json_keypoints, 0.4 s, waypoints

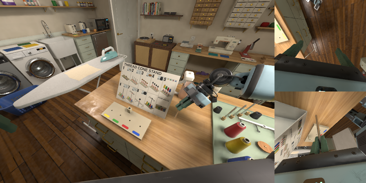R 421 -253 189, -4 62 -78, -100 -5 2, 7. L 280 396 311, 0 0 -100, -43 90 0, 110. Base. Camera 146 -8 565, 74 -7 -67, -10 -100 0
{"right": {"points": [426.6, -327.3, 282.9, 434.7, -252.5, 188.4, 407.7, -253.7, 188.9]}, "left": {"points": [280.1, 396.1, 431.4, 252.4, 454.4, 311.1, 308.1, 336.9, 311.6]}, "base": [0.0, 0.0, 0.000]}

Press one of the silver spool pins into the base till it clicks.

{"right": {"points": [449.7, -170.8, 252.9, 420.7, -101.4, 158.8, 403.0, -111.2, 159.3]}, "left": {"points": [280.5, 396.2, 431.2, 252.6, 454.4, 310.9, 308.4, 336.9, 311.5]}, "base": [0.0, 0.3, 0.000]}
